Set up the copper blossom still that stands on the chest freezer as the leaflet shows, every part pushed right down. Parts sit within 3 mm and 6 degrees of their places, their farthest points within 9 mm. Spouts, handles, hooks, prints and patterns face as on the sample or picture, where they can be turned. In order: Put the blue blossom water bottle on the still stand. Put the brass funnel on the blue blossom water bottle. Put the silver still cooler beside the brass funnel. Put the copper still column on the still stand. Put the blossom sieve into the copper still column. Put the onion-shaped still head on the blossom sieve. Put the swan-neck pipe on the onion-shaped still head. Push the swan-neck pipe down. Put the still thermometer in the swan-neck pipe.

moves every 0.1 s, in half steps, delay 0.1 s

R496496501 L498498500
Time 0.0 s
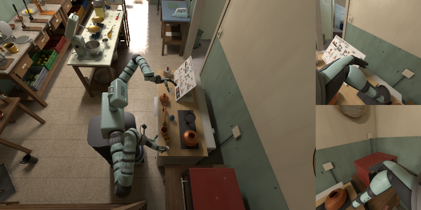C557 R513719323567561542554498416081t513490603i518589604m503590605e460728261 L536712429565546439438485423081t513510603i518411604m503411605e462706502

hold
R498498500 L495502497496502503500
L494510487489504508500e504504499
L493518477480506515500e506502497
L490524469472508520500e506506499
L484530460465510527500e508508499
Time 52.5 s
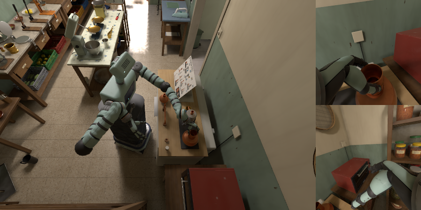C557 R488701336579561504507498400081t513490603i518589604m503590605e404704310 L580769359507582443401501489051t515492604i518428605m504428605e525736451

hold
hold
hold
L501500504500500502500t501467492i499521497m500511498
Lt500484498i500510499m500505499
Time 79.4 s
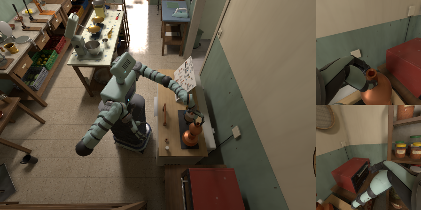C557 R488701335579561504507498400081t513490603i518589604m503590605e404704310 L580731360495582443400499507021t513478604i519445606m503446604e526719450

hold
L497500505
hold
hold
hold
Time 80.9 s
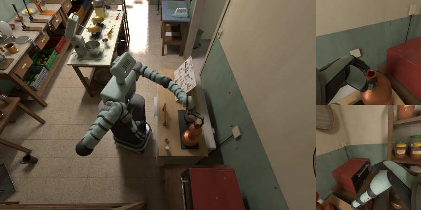C557 R488701335579561504507498400081t513490603i518589604m503590605e404704310 L580734359497582443400500506021t513479604i517445605m503446604e527721450

L499506506
L499504508
L499504508
L497504506
L497506506
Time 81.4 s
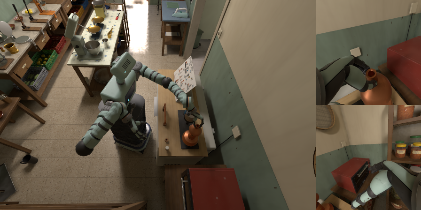C557 R488701335579561504507498400081t513490603i518589604m503590605e404704310 L581737360497582443400500505021t513479604i517445605m503446604e527723451

L499506506
L499506506
L499504504
L499504504
L497506505
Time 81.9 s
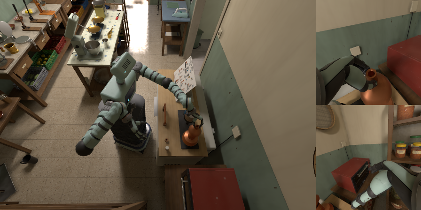C557 R488701335579561504507498400081t513490603i518589604m503590605e404704310 L581740360497582443400500506021t513479604i517445605m503446604e528725452

L497506505
L496504503502500500500
L496504501504500499500
L496502499504500499500
L496506499504500499500
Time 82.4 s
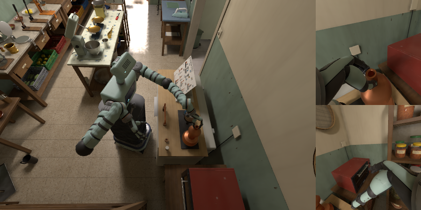C557 R488701335579561504507498400081t513490603i518589604m503590605e404704310 L581742360497583444400501506021t513479604i517445605m503446604e527726452

L498494502
L501492504500500500500
L499494504
hold
hold
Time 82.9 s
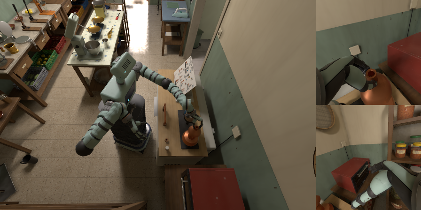C557 R489701335579561504507498400081t513490603i518589604m503590605e404704310 L581743360497584446400501506021t512479604i517445605m503446604e527725451

hold
L496496503502500500500t502479494i500516495m501504499
L498500500
L498504502
L496508503
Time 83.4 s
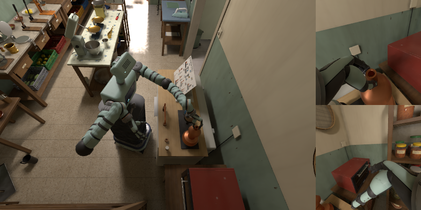C557 R488701335579561504507498400081t513490603i518589604m503590605e404704310 L581743359498584446400501506021t512479604i518445605m504446604e526725450

L498512502
L500516502t500480494i499517494
L500516502
L498516502
L498518502
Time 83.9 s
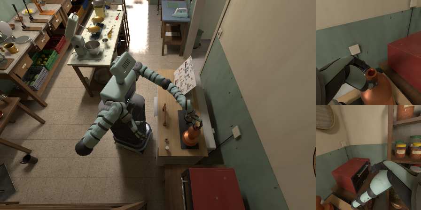C557 R488701335579561504507498400081t513490603i518589604m503590605e404704310 L581745360498584446400501506021t513478604i518445606m504445605e526726450

L498518502
L498518502
L500522500
L500522500t501480494i499515495
L500498502500500500500
